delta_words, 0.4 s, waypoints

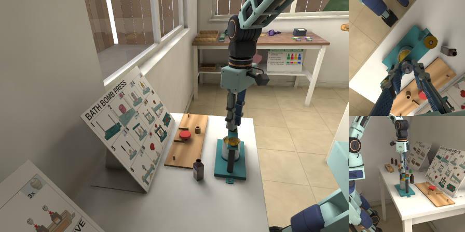R 171 375 590, -1 100 0, -71 -1 -71, 25. Base. Camera 533, -3 50 86, 100 5 0

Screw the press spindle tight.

R down 4 cw 11 close 25 B500500500
